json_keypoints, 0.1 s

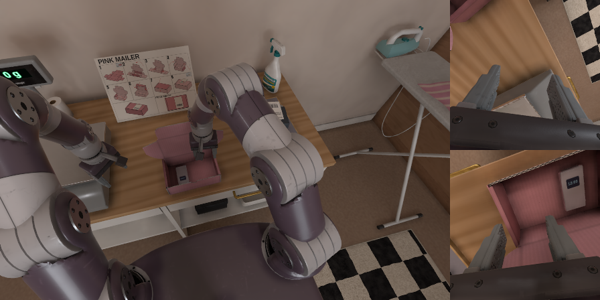R 488 -69 958, -1 0 -100, 14 99 0, 58. L 456 245 1022, 1 -1 -100, -73 68 -1, 68. Base. Camera 42 -18 1678, 52 -15 -84, -27 -96 1
{"right": {"points": [488.9, -69.5, 1077.8, 482.5, -107.5, 957.6, 493.2, -30.6, 957.9]}, "left": {"points": [454.1, 246.0, 1141.9, 423.4, 275.4, 1021.2, 488.0, 215.1, 1022.5]}, "base": [0.0, 0.0, 0.000]}

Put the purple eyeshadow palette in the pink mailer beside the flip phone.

{"right": {"points": [485.5, -122.9, 1078.3, 476.2, -161.4, 958.5, 492.2, -85.4, 958.1]}, "left": {"points": [454.0, 245.9, 1141.8, 423.3, 275.4, 1021.3, 487.9, 215.1, 1022.4]}, "base": [0.1, 0.0, 0.000]}
